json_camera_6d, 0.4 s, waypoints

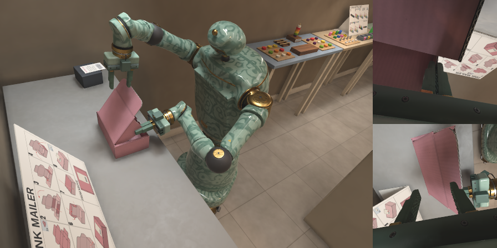R -247 -148 876, -22 76 61, 82 -19 54, 55. L -195 27 931, -83 39 -40, 56 64 -53, 2. Base. Camera 1636, 13 -73 -67
{"right": {"position": [-0.247, -0.148, 0.876], "rotation": [-0.522, -0.625, 0.580, 0.823, -0.191, 0.535], "gripper": 0.055}, "left": {"position": [-0.195, 0.027, 0.931], "rotation": [-0.053, 0.666, 0.744, 0.557, 0.638, -0.532], "gripper": 0.002}, "base": [0.000, 0.000, 0.000]}

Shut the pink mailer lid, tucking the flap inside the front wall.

{"right": {"position": [-0.245, -0.123, 0.899], "rotation": [-0.521, -0.625, 0.581, 0.824, -0.188, 0.535], "gripper": 0.055}, "left": {"position": [-0.195, 0.027, 0.931], "rotation": [-0.059, 0.665, 0.745, 0.556, 0.641, -0.529], "gripper": 0.000}, "base": [0.000, 0.000, 0.000]}
